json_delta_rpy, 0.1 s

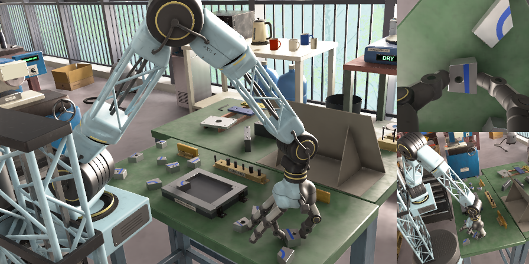R 386 -452 34, -2 4 -100, -59 80 5, 36, tips 0 -30 176, 30 116 164, 0 29 178, -30 117 163. Camera -524 -843 767, 74 56 -38, 57 -82 -9

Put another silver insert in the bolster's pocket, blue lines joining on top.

{"arm": {"position": {"x": 1.6, "y": 9.2, "z": 14.2}, "rotation": {"roll": 0.1, "pitch": 0.1, "yaw": 1.0}, "grip": 0.14, "index": {"index_x": 0.0, "index_y": -3.0, "index_z": 1.1}, "ring": {"ring_x": 0.0, "ring_y": -1.8, "ring_z": 1.5}}}
